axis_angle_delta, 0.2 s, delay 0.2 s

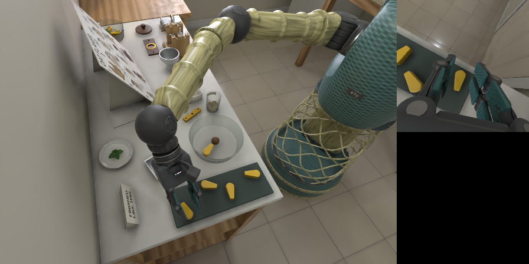R 999 -58 927, 7 55 -83, 99 -11 1, 37. Base. Camera 1090 70 1483, -38 -43 -82, -78 63 3

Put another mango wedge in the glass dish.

position: 0.4 -0.2 -4.0; rotation: 0.36 0.85 -0.39 0.1
base: 0.0 0.0 0.0
